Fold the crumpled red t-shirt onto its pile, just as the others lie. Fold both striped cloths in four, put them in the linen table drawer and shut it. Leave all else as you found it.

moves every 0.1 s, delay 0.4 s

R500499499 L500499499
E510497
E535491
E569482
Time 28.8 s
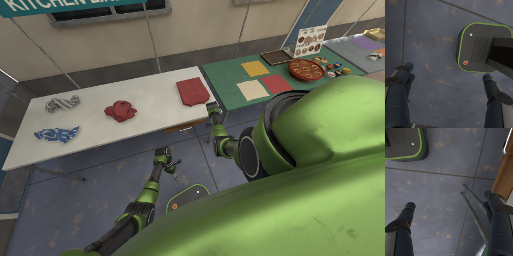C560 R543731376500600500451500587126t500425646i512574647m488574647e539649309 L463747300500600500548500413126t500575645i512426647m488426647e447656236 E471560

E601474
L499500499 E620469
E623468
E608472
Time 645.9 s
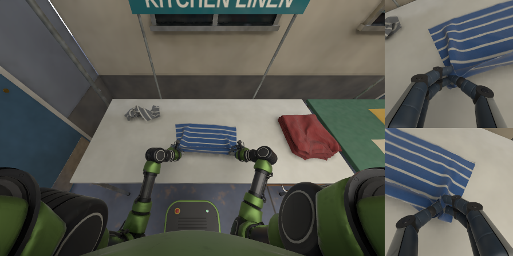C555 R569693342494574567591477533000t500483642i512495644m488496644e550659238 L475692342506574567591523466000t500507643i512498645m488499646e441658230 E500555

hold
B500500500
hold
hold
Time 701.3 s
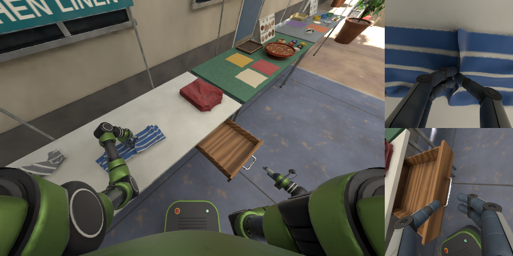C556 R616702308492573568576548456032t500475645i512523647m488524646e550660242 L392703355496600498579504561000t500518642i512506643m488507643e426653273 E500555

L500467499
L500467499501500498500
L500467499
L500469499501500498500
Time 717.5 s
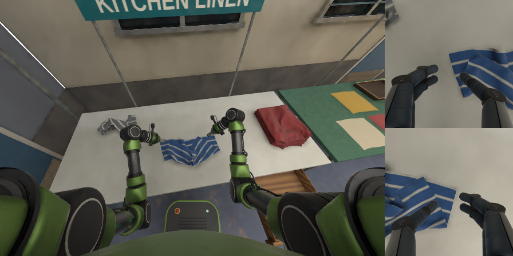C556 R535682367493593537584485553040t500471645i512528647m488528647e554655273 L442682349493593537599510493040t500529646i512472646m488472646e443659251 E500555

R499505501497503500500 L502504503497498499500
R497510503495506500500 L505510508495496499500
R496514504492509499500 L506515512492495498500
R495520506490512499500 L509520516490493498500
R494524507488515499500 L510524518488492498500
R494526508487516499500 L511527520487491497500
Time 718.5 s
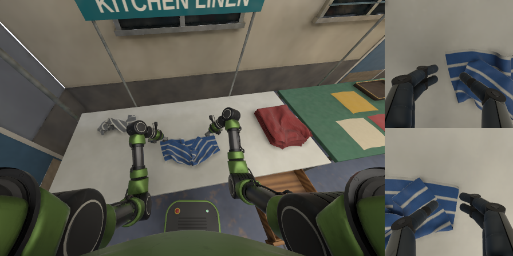C556 R534690369499597525591491541040t500471645i512528647m488528647e553653277 L445689355493597524600507501040t500529646i512472646m488472646e442658258 E500555

R495524506490512500500 L508524514490493498500
R496521504493509500500 L506521510493495499500
R498518502 L503518506496497499500
R499515500 L502515503
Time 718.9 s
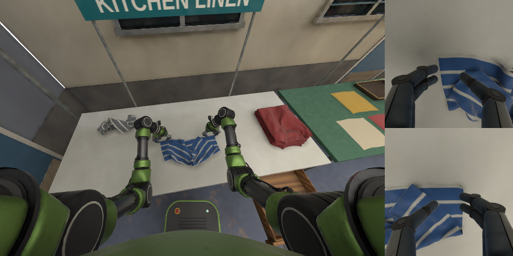C556 R532699371503600509596495526040t500471645i512528647m488528647e552650283 L448699361495600508599505511040t500529646i512472646m488472646e442656268 E500555

R500512499500501500500 L501512501
R500509499 L500509500
R500506499 L500506499
hold
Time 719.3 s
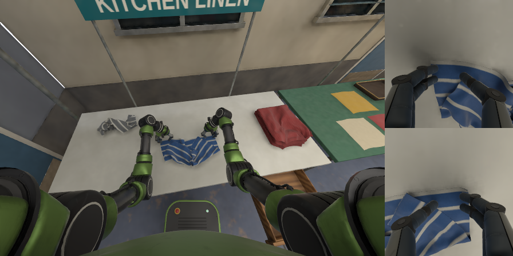C556 R531706372504600501598496517040t500471645i512528647m488528647e552648288 L450706364496600500599504516040t500529646i512472646m488472646e441654275 E500555

hold
hold
Rt500504501i500495500m500495500 Lt500496500i500504500m500504500
hold
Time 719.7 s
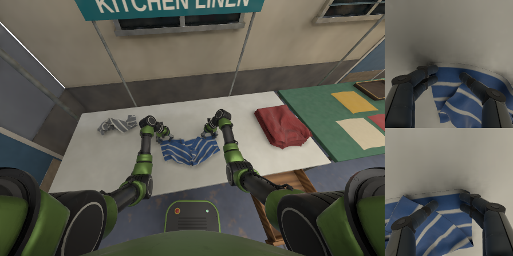C556 R531708373503600501599496516040t500471645i512528647m488528647e551648289 L450708365497600500599503516040t500528645i512472646m488472646e441654276 E500555

Ri500495500m500495500 Lt500496500i500504500m500504500
Rt500505500i500495500m500495500 L499504499t500496500i500504500m500504500
Rt500506500i500495500m500495500 Li500504500m500504500
Ri500495500m500495500 Lt500496500i500504500m500504500
Rt500506500i500495500m500495500 Li500504500m500504500
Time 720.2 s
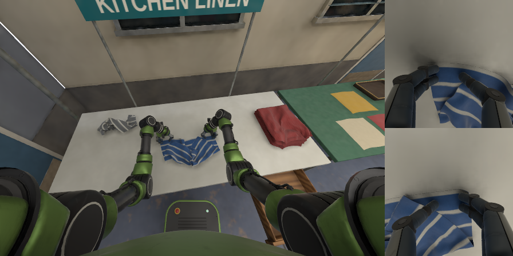C555 R530708373503600501599497516036t500472646i512525647m488525647e552648289 L450708365497600500599503516035t500527645i512474646m488474646e441654276 E500555

Rt500506500i500495500m500495500 Lt500497500i500504500m500504500
Rt500506500i500495500m500495500 Lt500497500i500504500m500504500
R502504499t500506500i500494500m500495500 Lt500497501i500504500m500504500
Rt500506500i500494500m500495500 Lt500497501i500504500m500504500
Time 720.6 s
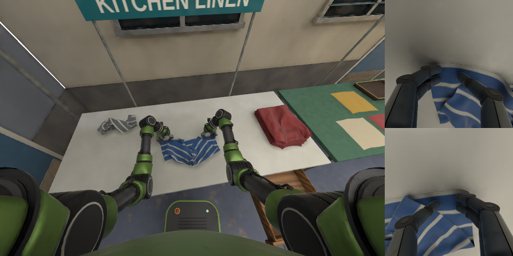C555 R530708373503600501599497516027t500476646i512520647m488519647e552647289 L450708365497600500599503516028t500523645i512479646m488479646e441654277 E500555

Rt500506500i500494500m500495500 Lt500497501i500504500m500504500
Rt500506500i500494500m500495500 Lt500496500i500504500m500504500
Rt500506500i500494500m500495500 Li500504500m500504500
Rt500506500i500494500m500495500 Lt500496500i500504500m500504500
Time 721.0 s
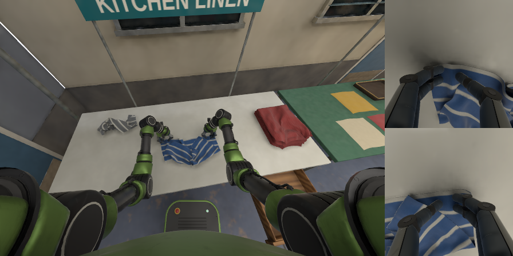C555 R530708373503600501599497516016t500480646i512514647m488513647e552648289 L450708365497600500599503516020t500520645i512483646m488483646e441654276 E500555

Rt500507500i500494500m500495500 Lt500497501i500505500m500504500
Rt500507499i500494499m500494500 Lt500497501m500504500
Rt500503499m500494499 Lt500497501i500505500m500505500
Rt500510496i500493497m500494497 Lt500496500i500505500m500505500
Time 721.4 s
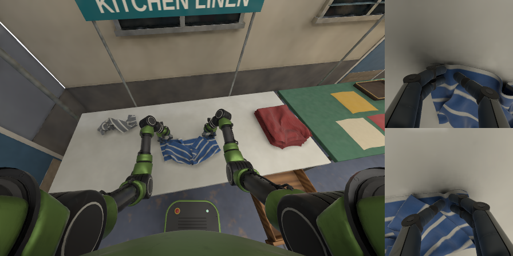C555 R531708373503600501599497516006t500485646i512507647m488508647e552647290 L450708365497600500599503516012t500517645i512488646m488488646e441654277 E500555

Rt500522489i500484492m500485492 Lt500502500i500505500m500505500
Rt500532481i500476486m500478487 Lt500502500i500506500m500506500
Rt500533479i500474484m500476486 Li500506499m500506499
Rt500532479 Lt500494498i500505497m500505497
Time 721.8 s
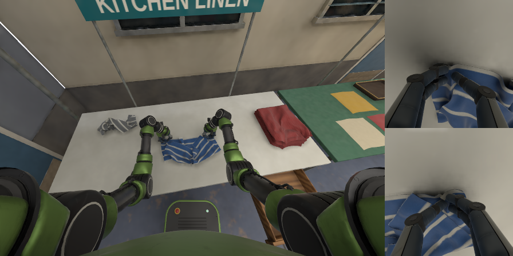C555 R531708374503600501599497516000t500488647i512503647m488505647e552647290 L450708365497600500599503516004t500513645i512492647m488492647e441654277 E500555

Lt500481492i500514493m500513493
R500503498 Lt500471484i500521487m500521487
Lt500470482i500523486m500524485
Lt500474484m500523486
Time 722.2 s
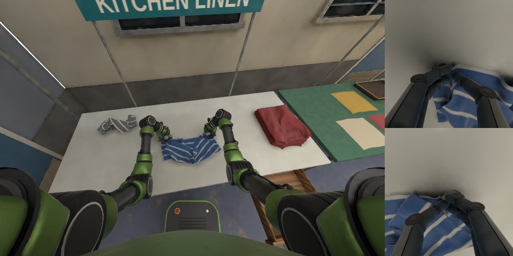C555 R531708374504600501599496516000t500491645i512501647m488503646e552647290 L450708365497600500599503516002t500515645i512496647m488496647e441654277 E500555

hold
hold
hold
R500501498 L500500498
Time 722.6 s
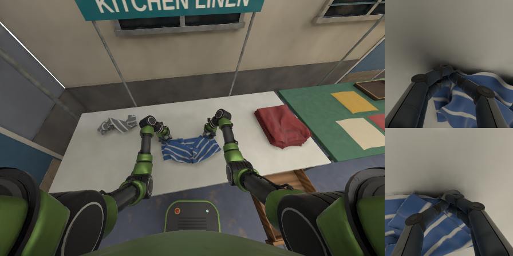C556 R531708373504600501599496516000t500491645i512501646m488503645e552647289 L450708365496600500599504516000t500509643i512499645m488498645e441654276 E500555

R500498498 L500497498
R500494498501500500500 L500492498501499500500
R501488499502500500500 L500487498502499501500
R501481499503500501500 L499481498504500501500
R502476499504500501500 L499476498505500501500
R503471500506500502500 L498471499507500501500
R504468502508500502500 L497468499508500501500
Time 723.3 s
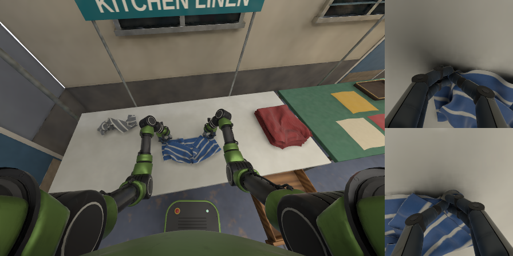C556 R531708373504600501599496516000t500492645i512501646m488503646e552648288 L450708364496600500599504516000t500508643i512499645m488498645e441654275 E500555

R505464504511500503500 L495464499511500501500
R505460505514500503500 L494461499513500501500
R506457505515499504500 L493457500516501501500i500520488
R506456505516499504500 L493457499516501501500
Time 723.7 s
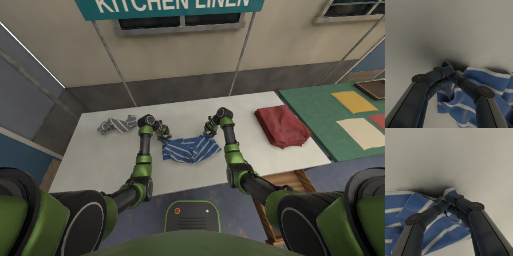C556 R531701373503600505599497516000t500492645i512501646m488503646e552649286 L450701364495600505599504516000t500508643i512500645m488498645e442655273 E500555

R506459505515499504500 L494459500516501501500
R506464505514500504500 L495464500514500500500
R505472504510500503500 L496472500511500500500
R504480503507500502500t500530480 L497479500508500500500
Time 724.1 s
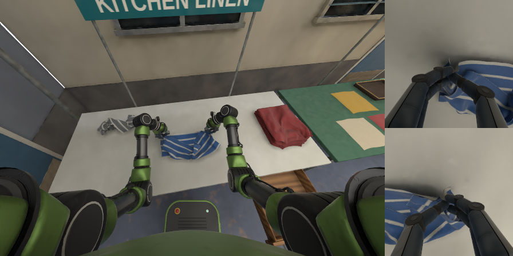C556 R533689375499598519599498516000t500492645i512500646m488503646e553651282 L448689365494598518599503517000t500508642i512500645m488498645e442656268 E500555

R501487502 L498488499
R500493500503500501500
R500497499
hold
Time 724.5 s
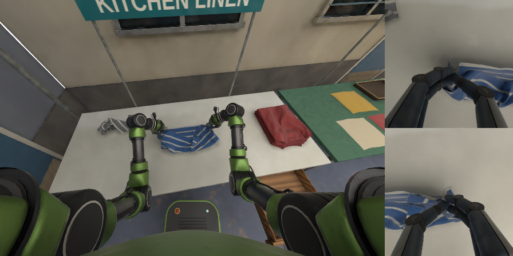C556 R534677377495594533599499516000t500492645i512500646m488503646e554652279 L446677366494594533599500516000t500508642i512500645m488498645e441657264 E500555

R501500499500500500500
L500499499
hold
R500499499
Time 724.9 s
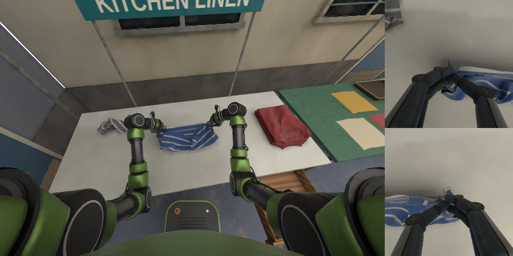C556 R535674378494593537599500516000t500492644i512500646m488503646e555652279 L446674366494593537599500516000t500508642i512500645m488498645e441657263 E500555

hold
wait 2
R499495500502501500500 L500495501501501500500
R499490501503502500500 L498490504503502500500
R497481502506503500500 L496480508506504500500
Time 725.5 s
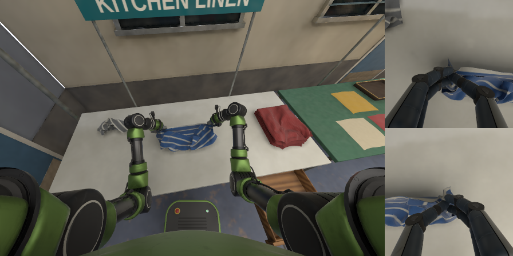C556 R535674378494593537599500516000t500492644i512500646m488503646e555652279 L446674366494593537599500516000t500508642i512500645m488498645e441657263 E500555

R496472503509505499500 L494472512509505500500
R494463504512507499500 L493463517512507500500
R493456505514509499500 L491456521514508499500
R492452506515509499500 L490452523515509499500
R492451507515509499500 L490451524515510499500
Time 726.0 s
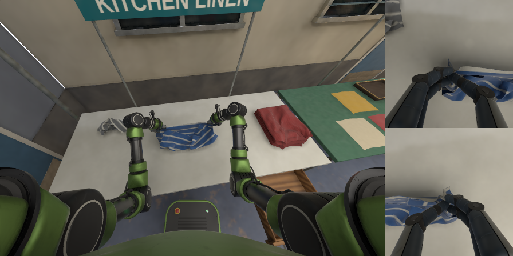C556 R534672378495592539599500515000t500492644i512500646m488503646e555653278 L445672367495592539599499515000t500508642i512500645m488498645e441657265 E500555

R491451507515509499500 L489451526515510499500
R491452508515509499500 L489452528515510499500
R489453508515509499500i500476485 L489453530515509499500
R489455509515509499500 L489454531514509499500
